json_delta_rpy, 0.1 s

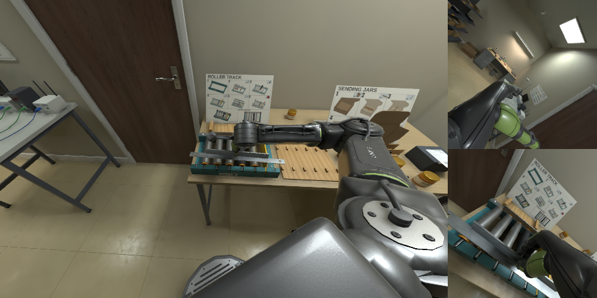R 453 -266 148, 0 -1 -100, 88 -47 1, 0, tips 15 39 124, 24 54 125, 6 53 126, -10 42 56, -22 41 51. L 382 342 621, 99 -15 3, -15 -99 -2, 96, tips 15 12 123, 21 -106 124, 4 -106 125, -13 -107 122, -28 -104 102. Base. Head -26 47. Camera 94 -34 626, 61 -30 -73, -43 -90 0

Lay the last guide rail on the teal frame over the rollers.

{"right": {"position": {"x": -0.6, "y": 1.3, "z": -6.9}, "rotation": {"roll": 0.2, "pitch": 0.4, "yaw": 1.0}}}
